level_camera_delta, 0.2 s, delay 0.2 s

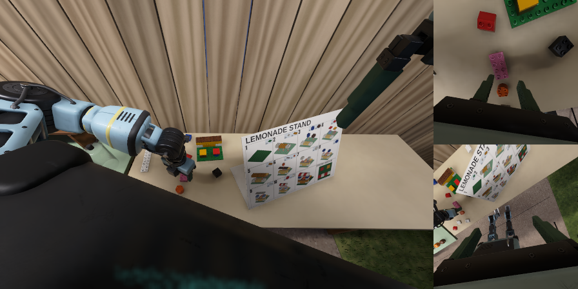R 223 124 122, 0 100 0, 94 0 -34, 110. L -133 538 264, 1 100 1, 89 0 -46, 50. Base. Head 20 52. Camera 1376, 0 79 62, 100 0 0

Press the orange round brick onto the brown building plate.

R500500500 L480507457499460500500 B500500500
